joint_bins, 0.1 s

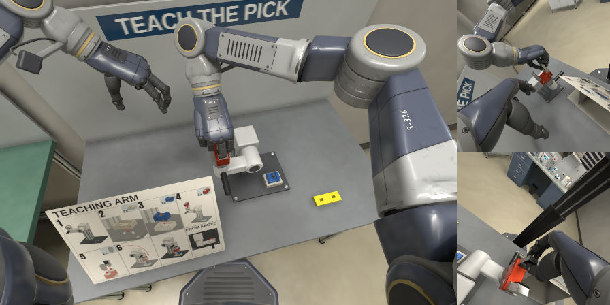R joints -3 95 -97 60 126 -111 -129, 396 18 360, 0 1 -100, -96 -27 0, 8, tips 15 32 124, 23 55 125, 6 55 124, -10 43 56, -22 42 51. L joints 56 91 -74 85 121 -86 -57, 461 201 434, 0 0 -100, 0 100 0, 87, tips 15 4 125, 24 -97 126, 6 -98 125, -10 -40 66, -21 -39 60. Torso joints 682. Base. Head 0 57. Camera 102 2 790, 54 0 -84, 0 -100 0

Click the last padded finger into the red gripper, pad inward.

128 129 129 128 129 127 129 0 128 128 128 128 128 128 128 128 128 128 128 128 128 128 128 128 128 128 128 128 128 128 230 128 128 128 128 128 128 128 128 128 128 128 128 128 128 128 128 128 128 128 128 128
